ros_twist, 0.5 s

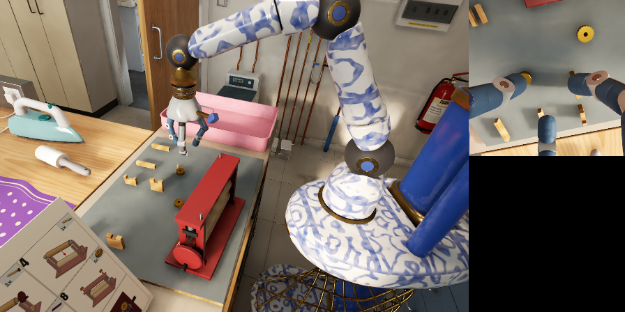R 520 -115 187, 0 0 -100, 90 43 0, 42, tips 0 -29 146, 25 15 146, -25 15 146. Base. Camera 454 512 621, -9 -80 -60, -100 6 8

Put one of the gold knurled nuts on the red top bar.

twist: {linear: {x: 0.053, y: -0.123, z: -0.171}, angular: {x: 0.00, y: 0.03, z: 0.94}}
gripper: {position: 0.042}
thumb: {thumb_x: 0.000, thumb_y: -0.006, thumb_z: 0.002}
index: {index_x: 0.005, index_y: 0.003, index_z: 0.001}
middle: {middle_x: -0.005, middle_y: 0.004, middle_z: 0.001}
cmd_vel: {linear: {x: 0.000, y: 0.000}, angular: {z: 0.000}}
